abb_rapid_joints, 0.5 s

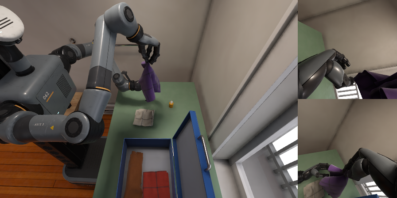R joints 93 29 -43 94 70 -95 46, 547 104 455, -1 1 -100, 84 54 0, 0, tips 13 40 124, 23 45 123, 6 52 126, -13 48 121. L joints 25 72 -48 132 138 53 39, 574 153 243, 65 -67 36, -76 -60 25, 36, tips 17 -21 123, 26 -73 125, 6 -73 125, -15 -73 121. Torso joints 618. Base. Camera 585 -450 825, -5 65 -76, 100 5 -2
T_ROB_R: MoveAbsJ [93.0,28.9,-43.0,94.0,70.2,-95.5,45.8], vmax, fine, tool0;
T_ROB_R: g_MoveTo 0.0;
T_ROB_R: Set_thumb [13.2,40.3,123.6];
T_ROB_R: Set_index [23.3,44.6,122.8];
T_ROB_R: Set_middle [5.6,52.1,125.8];
T_ROB_R: Set_ring [-12.6,47.9,121.1];
T_ROB_L: MoveAbsJ [24.8,71.6,-48.2,131.9,137.7,53.0,39.2], vmax, fine, tool0;
T_ROB_L: g_MoveTo 35.9;
T_ROB_L: Set_thumb [16.7,-20.7,123.4];
T_ROB_L: Set_index [25.9,-72.7,124.7];
T_ROB_L: Set_middle [5.6,-73.5,124.6];
T_ROB_L: Set_ring [-14.9,-73.3,121.0];
Set_torso [618.2];
Set_base [0.0,0.0,0.0];

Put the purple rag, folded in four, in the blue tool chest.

T_ROB_R: Set_thumb [19.1,59.2,116.5];
T_ROB_R: Set_index [23.2,39.9,120.4];
T_ROB_R: Set_middle [5.6,44.6,121.7];
T_ROB_R: Set_ring [-13.1,47.8,121.1];
T_ROB_L: MoveAbsJ [28.3,68.4,-48.2,129.8,141.4,52.7,35.4], vmax, fine, tool0;
T_ROB_L: g_MoveTo 36.0;
T_ROB_L: Set_thumb [16.8,-20.6,123.4];
T_ROB_L: Set_index [25.6,-72.7,124.7];
T_ROB_L: Set_ring [-14.7,-73.3,120.9];
Set_base [-0.1,0.0,0.0];
